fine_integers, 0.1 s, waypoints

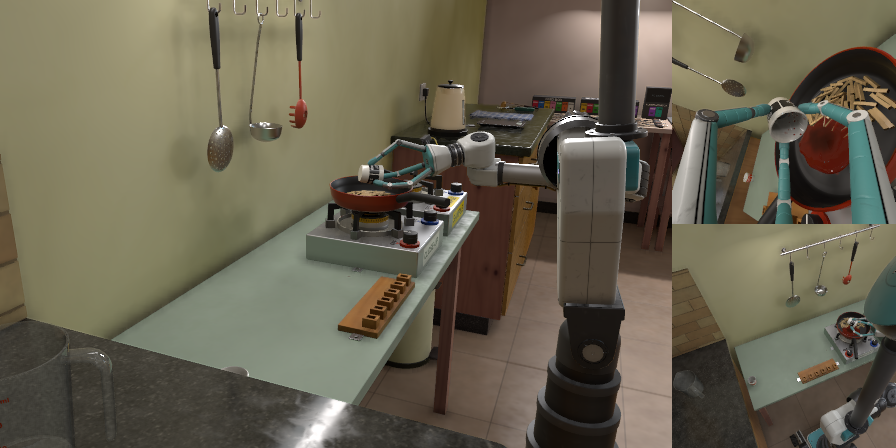R 511 -441 999, 86 46 -21, -18 -10 -98, 45, tips 0 -28 199, 25 15 199, -25 15 199. Camera 142 1017 1357, 29 -90 -31, -95 -31 1
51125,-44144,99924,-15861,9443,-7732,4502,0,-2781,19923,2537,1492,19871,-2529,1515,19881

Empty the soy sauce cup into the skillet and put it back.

52348,-43465,97388,-18946,11239,-6273,3078,0,-1815,19717,1044,707,19426,-1040,731,19438
